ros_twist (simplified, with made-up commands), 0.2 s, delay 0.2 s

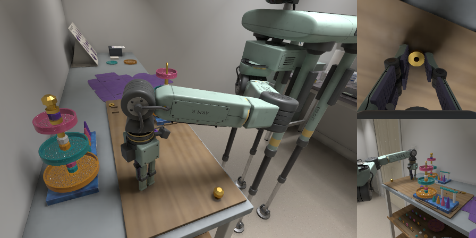R 775 251 32, 0 0 -100, 35 -94 0, 24. Base. Camera 836 596 450, -35 -77 -53, -93 37 7

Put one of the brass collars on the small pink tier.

twist: {linear: {x: -0.006, y: -0.010, z: 0.044}, angular: {x: 0.00, y: 0.00, z: 0.00}}
gripper: {position: 0.013}
cmd_vel: {linear: {x: 0.000, y: 0.000}, angular: {z: 0.00}}
